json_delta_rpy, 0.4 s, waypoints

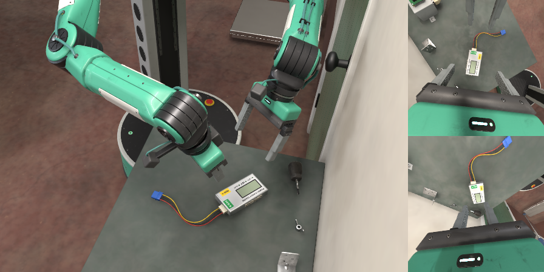R 756 -273 990, -3 34 -94, -100 -9 0, 38. L 738 -151 997, 4 -40 -92, -100 -9 -1, 100. Camera 1237 -563 1708, -59 33 -74, 49 87 0

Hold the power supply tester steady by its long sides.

{"right": {"position": {"x": 0.7, "y": 0.2, "z": -101.8}}, "left": {"position": {"x": 1.2, "y": 0.4, "z": -101.9}}}
